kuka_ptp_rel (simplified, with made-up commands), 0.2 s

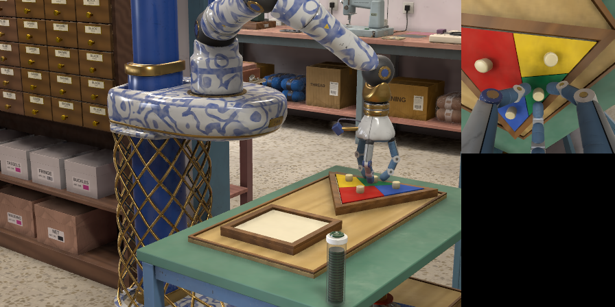R joints -144 -67 -125 104 -72 53 -46, 519 30 48, 0 -1 -100, -18 98 -1, 29, tips 0 -21 147, 20 12 146, -20 12 146. Torso joints 524. Base. Camera 1363 -1556 578, -61 75 -26, 78 63 -1

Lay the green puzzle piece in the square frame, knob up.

PTP_REL {A1 -0.17, A2 -0.36, A3 -0.29, A4 -0.14, A5 -0.34, A6 -0.22, A7 0.16}
GRIP(21.4)
SET_thumb({thumb_x 0.0, thumb_y 3.1, thumb_z 0.0})
SET_index({index_x -1.1, index_y -0.3, index_z 0.0})
SET_middle({middle_x 1.5, middle_y -0.8, middle_z 0.0})
